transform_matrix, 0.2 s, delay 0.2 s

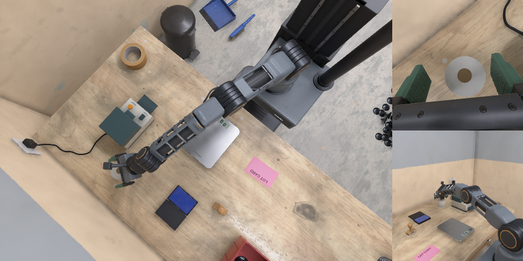R 800 -234 977, 66 -42 -62, -53 -85 1, 94. Camera 605 3 1967, -13 -11 -99, -65 76 0
matrix: 0.527 -0.532 0.663 0.800 -0.324 -0.846 -0.422 -0.234 0.786 0.008 -0.619 0.977; gripper: 0.094

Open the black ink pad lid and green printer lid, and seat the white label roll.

matrix: 0.527 -0.531 0.664 0.797 -0.322 -0.847 -0.422 -0.240 0.786 0.009 -0.618 0.934
